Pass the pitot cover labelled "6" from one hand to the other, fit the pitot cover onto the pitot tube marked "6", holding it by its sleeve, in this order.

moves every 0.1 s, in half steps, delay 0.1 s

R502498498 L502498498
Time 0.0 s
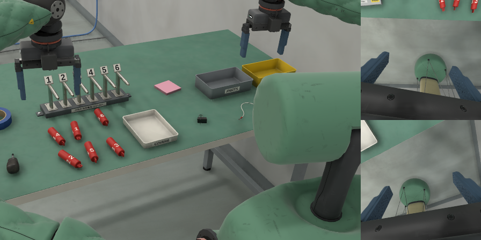C533 R569639561500600500595500532110e681604504 L434643489500600500595500532110e372605380

L503502505
L505510515502498500492
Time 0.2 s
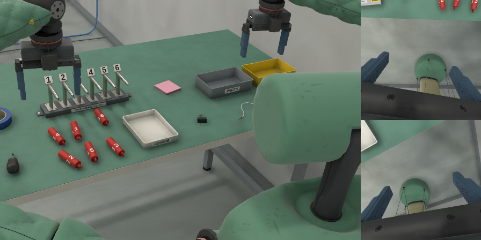C533 R569640561500600500595500532110e681604504 L435643489500600500595500532110e372605380

L511526537504498503500
L514542560507496504494
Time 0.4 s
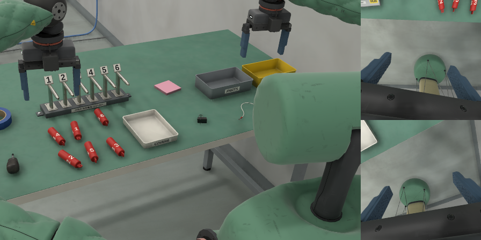C533 R569640561500600500595500532110e681604504 L435644492500600501594500533102e373605381

L519554577507496504500
L520560584509496504494e523506580
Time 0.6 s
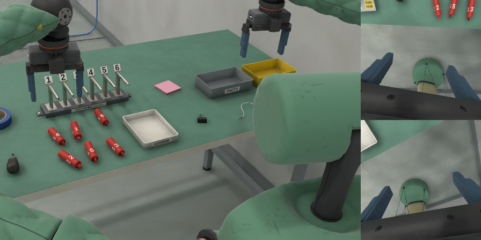C533 R569640561500600500595500532110e681604504 L436650499499600503594500534096e374606386

R503496496 L522560584509496504500e525506580
L520560584511496504494e527510581
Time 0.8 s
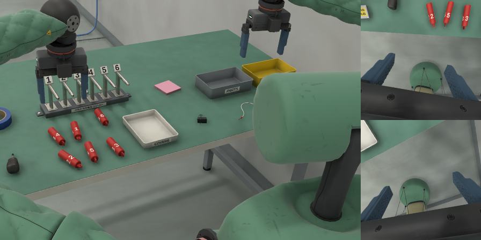C533 R569640562500600500595500532110e681604504 L438656508497600505594501535090e376607393

L520560584511496504500e528514581
L520560584509494504493
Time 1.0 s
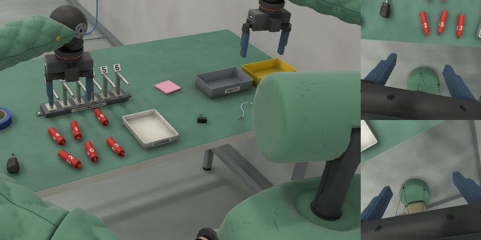C533 R569640561500600500595500532110e681604504 L440663516496600509593501537084e378607400

L521562586509494504500
L519560586509496504494
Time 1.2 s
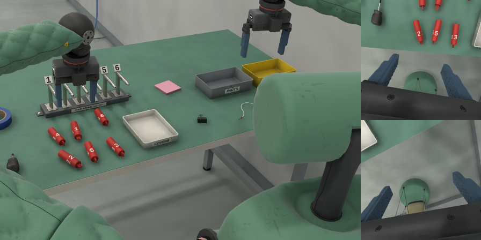C533 R569639561500600500595500532110e681604504 L442669525494599511592501539077e381608408

L519562586511496504500
L518560583511496504494
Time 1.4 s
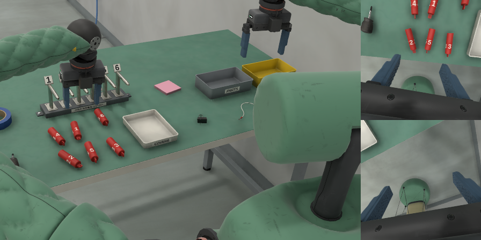C533 R569640561500600500595500532110e681604504 L444676535493599514592501540071e384610416

L518558581511494504500e543528580
R499496496 L520560584509494504494e548530583
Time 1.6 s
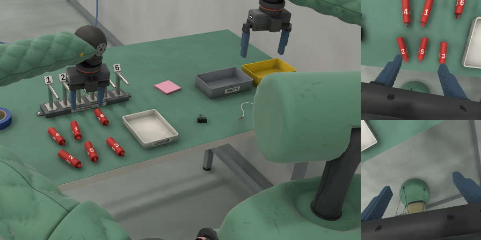C533 R569640561500600500595500532110e681604504 L446682543491598517591501542065e387613422

L518560583509496504500e551534582
L517560585511496504494e552538578
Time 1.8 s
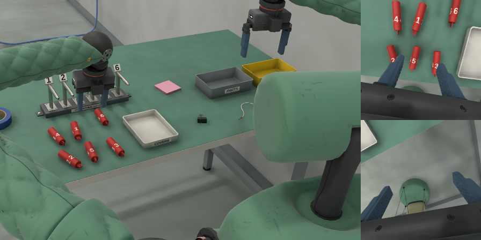C533 R569639561500600500595500532110e681604504 L448689552489597520590501544059e391615430

L517560585511496504500
L517560585511496504495
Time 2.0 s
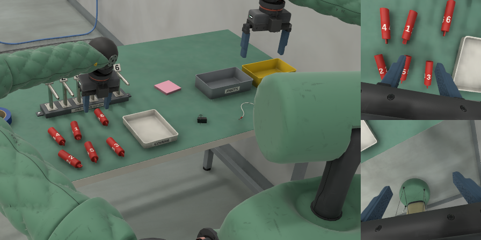C533 R569640562500600500595500532110e681604504 L450695561487597523589501545053e396618437

L518560583509494504500
L517556579509494504500
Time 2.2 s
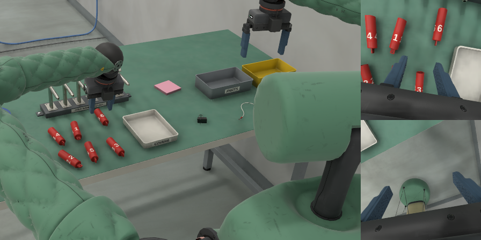C533 R569640562500600500595500532110e681604504 L452702570486596525589501546048e401622444

L514546564509496504500
L508530542
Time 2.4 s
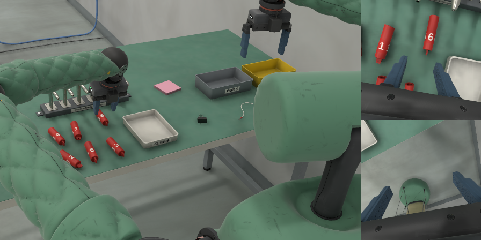C533 R569640562500600500595500532110e681604504 L454708579484595527588501548048e407626450

L502512523
L501502506504500501497
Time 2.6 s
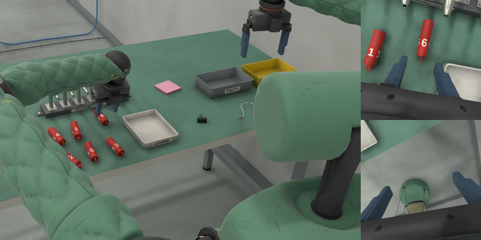C533 R569640562500600500595500532110e681604504 L455711583483594529587501549048e410628454

hold
hold
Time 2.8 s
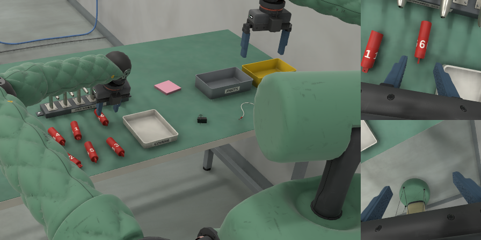C533 R569640561500600500595500532110e681604504 L455711583483594530587500549048e411629454

hold
hold
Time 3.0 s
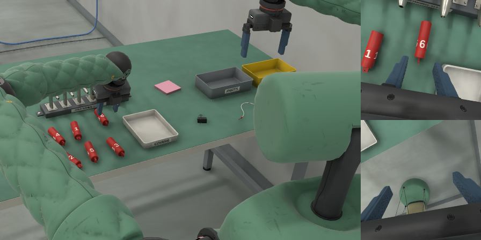C533 R569639561500600500595500532110e681604504 L455711583483594530587500549045e411629454

L498498498
hold
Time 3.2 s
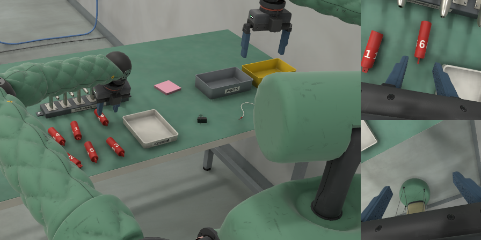C533 R570640562500600500595500532110e681604504 L455711583483594530587500549045e411629454

L498496498
hold
hold
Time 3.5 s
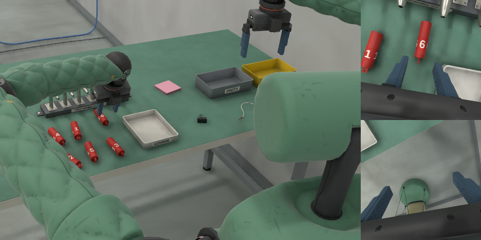C533 R569640561500600500595500532110e681604504 L455711583483594530587500549045e411629454

hold
L499494496
hold
L497494495
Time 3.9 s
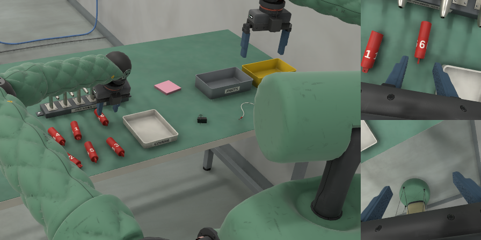C533 R569640561500600500595500532110e681604504 L455711583483594530587500549045e411629454

L499496496
hold
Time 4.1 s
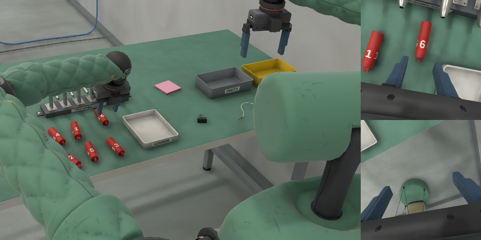C533 R569640561500600500595500532110e681604504 L455711583483594530587500549045e410629454

L498500498
L494516507
